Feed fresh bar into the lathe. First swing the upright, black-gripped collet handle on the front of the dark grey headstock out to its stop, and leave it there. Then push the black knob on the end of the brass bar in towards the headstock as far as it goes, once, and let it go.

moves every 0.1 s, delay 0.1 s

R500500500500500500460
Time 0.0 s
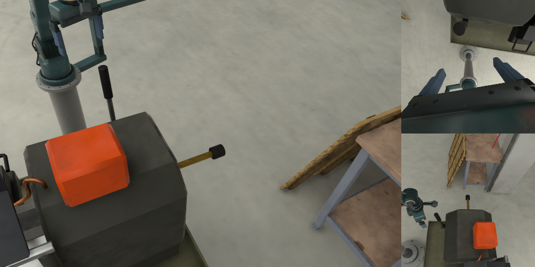C547 R425634451500600500435500424110

R503499496498501498460
R507499491494503495460
R511498485490505492460
R514498480487507490460
R517499476486507488460
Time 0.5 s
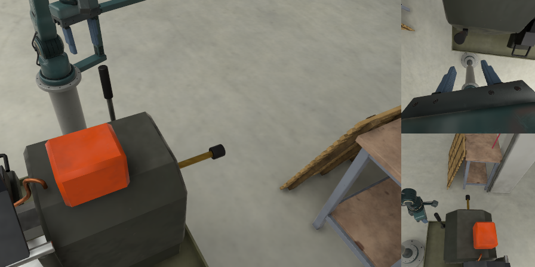C547 R428634447507599491432498427048

R520500475487508487463
R521502475488508486500
R522504475489508485500
R522509476491509484500
R522515479493509483500
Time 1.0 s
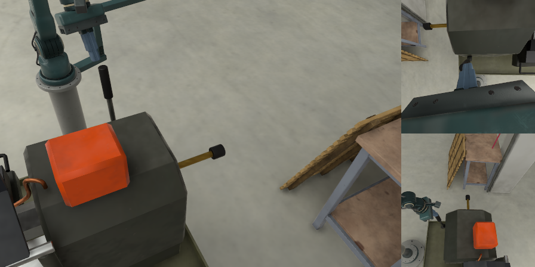C547 R439635435527591468422502438000

R521522483495509483500
R518526488497509482500
R514526493499508484500
R509520498500507488500
R504512500500504493500
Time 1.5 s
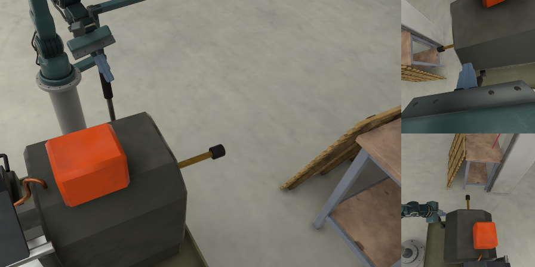C547 R448646428546579458416522450000

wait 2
R500500500500500500500
hold
R500501501
R498500504
R494500510499500501500
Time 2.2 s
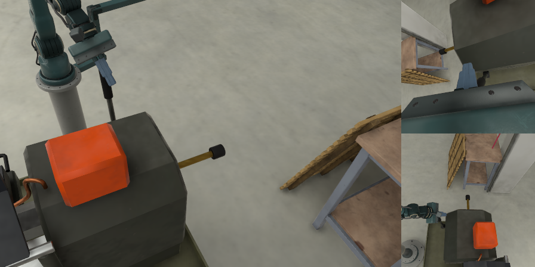C547 R448648429548577457416525452000

R489501519497501502500
R484503528496501503500
R480505535496501504500
R478507538495501504500
R478510538494501504500
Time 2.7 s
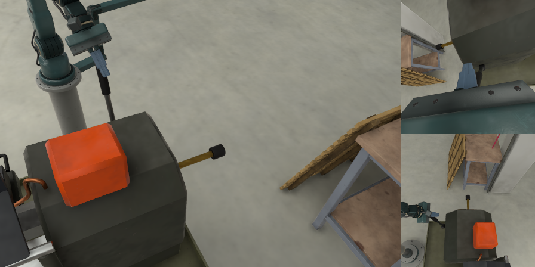C547 R441649440544576452415519452000

R478513538494501505500
R479517537495501505500
R480520536495501505500
R482522533495501504500
R484522529495501504500
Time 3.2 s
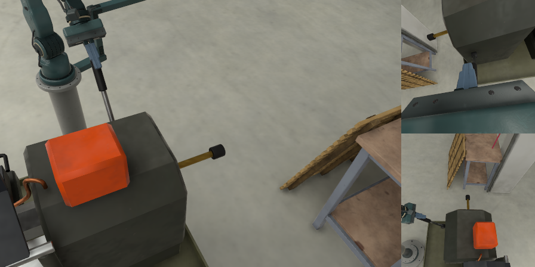C547 R431657457538573443413508452000

R487519523496501504500
R491516517497501503500
R494512512498501502500
R495511511499501502500
R495509509499500502500
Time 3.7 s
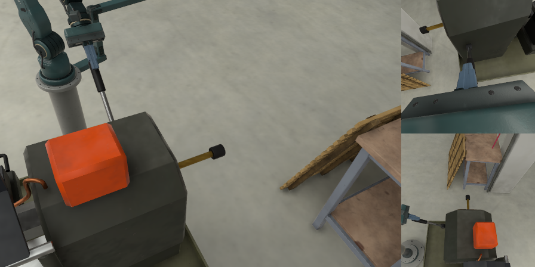C547 R427664465534570437412501453000

R496508508
hold
R497506505502500502500
hold
hold
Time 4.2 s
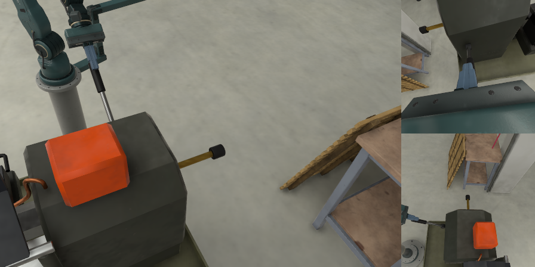C547 R426665466534568435412500453000

R503504504
R511502502
R527500498502499501500
R541499491500499500500
R550500488499499499500
R555504487
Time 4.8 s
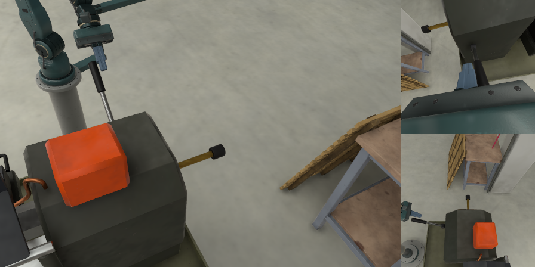C547 R435665465533570436412499453000

R557507488499500498500
R558510487498500498500
R557512487498499498500
R557514486
R555515486499499498500
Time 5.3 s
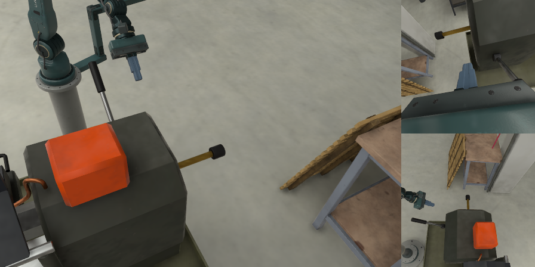C547 R463669459535567435412500452000

R555517486498499498500
R553518485498499498500
R554519484498499498500
R553519483498499498500
R552520482498499498500
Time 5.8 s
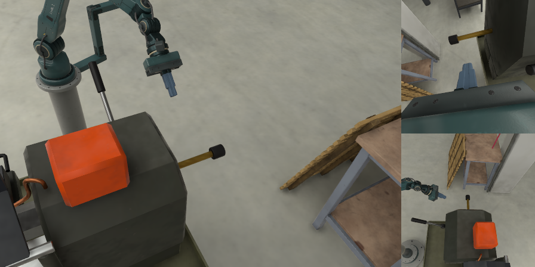C547 R491678452537565434413501452000

R551521481
R549522480499499498500
R548523478498499498500
R547524476498499498500
R546525473498499498500
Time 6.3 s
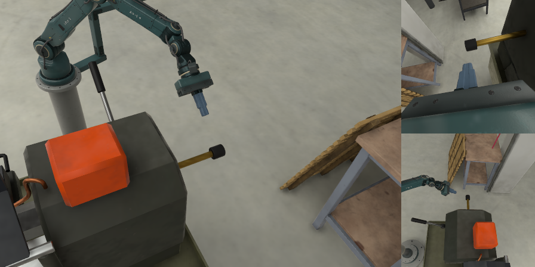C547 R517689443540562433413502450000

R543526471
R538526468498499498500
R529524467
R516521468
R505515473
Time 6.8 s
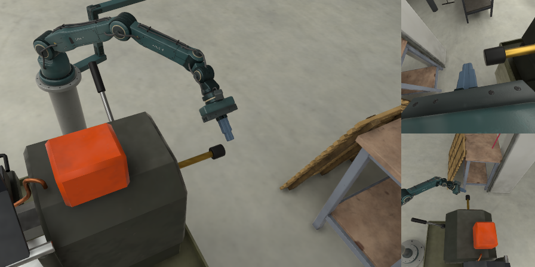C547 R537702428542559431414503450000

R495509478
R490504486
R488500490
R489500494
R493500497
